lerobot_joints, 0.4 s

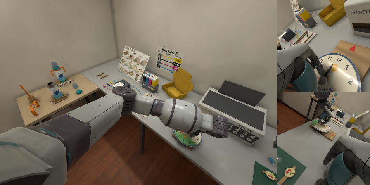R joints 95 65 -102 63 136 -75 -93, 653 -558 137, -11 4 -99, 18 98 2, 27, tips 22 25 153, 22 90 155, 9 54 93. L joints 80 9 -94 91 39 -107 127, 624 -114 48, -6 1 -100, -70 -72 4, 0, tips 24 -45 133, 27 -70 136, 9 -56 79. Torso joints 533. Base. Camera 150 33 718, 69 29 -66, 39 -92 0
{"right_j1.pos": 95.2, "right_j2.pos": 64.7, "right_j3.pos": -101.6, "right_j4.pos": 62.7, "right_j5.pos": 135.8, "right_j6.pos": -75.3, "right_j7.pos": -92.5, "right_grip.pos": 23, "right_thumb_x.pos": 21.6, "right_thumb_y.pos": 25.0, "right_thumb_z.pos": 153.4, "right_index_x.pos": 21.8, "right_index_y.pos": 90.4, "right_index_z.pos": 154.8, "right_middle_x.pos": 9.0, "right_middle_y.pos": 54.0, "right_middle_z.pos": 92.7, "left_j1.pos": 79.8, "left_j2.pos": 8.7, "left_j3.pos": -93.9, "left_j4.pos": 90.6, "left_j5.pos": 39.4, "left_j6.pos": -107.2, "left_j7.pos": 126.7, "left_grip.pos": 0, "left_thumb_x.pos": 24.4, "left_thumb_y.pos": -45.3, "left_thumb_z.pos": 133.2, "left_index_x.pos": 27.0, "left_index_y.pos": -70.2, "left_index_z.pos": 136.1, "left_middle_x.pos": 8.7, "left_middle_y.pos": -56.1, "left_middle_z.pos": 78.6, "t1.pos": 533.1, "forward.pos": 0.0, "left.pos": 0.0, "turn_left.pos": 0.0}

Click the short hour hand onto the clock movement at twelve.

{"right_j1.pos": 95.2, "right_j2.pos": 64.7, "right_j3.pos": -101.6, "right_j4.pos": 62.8, "right_j5.pos": 135.8, "right_j6.pos": -75.3, "right_j7.pos": -92.5, "right_grip.pos": 23, "right_thumb_x.pos": 21.7, "right_thumb_y.pos": 24.9, "right_thumb_z.pos": 153.4, "right_index_x.pos": 21.7, "right_index_y.pos": 90.2, "right_index_z.pos": 154.8, "right_middle_x.pos": 8.9, "right_middle_y.pos": 54.0, "right_middle_z.pos": 92.8, "left_j1.pos": 80.1, "left_j2.pos": 8.7, "left_j3.pos": -93.5, "left_j4.pos": 91.1, "left_j5.pos": 39.6, "left_j6.pos": -107.8, "left_j7.pos": 126.6, "left_grip.pos": 0, "left_thumb_x.pos": 26.0, "left_thumb_y.pos": -53.0, "left_thumb_z.pos": 129.7, "left_index_x.pos": 28.1, "left_index_y.pos": -64.0, "left_index_z.pos": 133.3, "left_middle_x.pos": 8.7, "left_middle_y.pos": -56.1, "left_middle_z.pos": 78.5, "t1.pos": 533.0, "forward.pos": -0.1, "left.pos": -0.1, "turn_left.pos": 0.0}
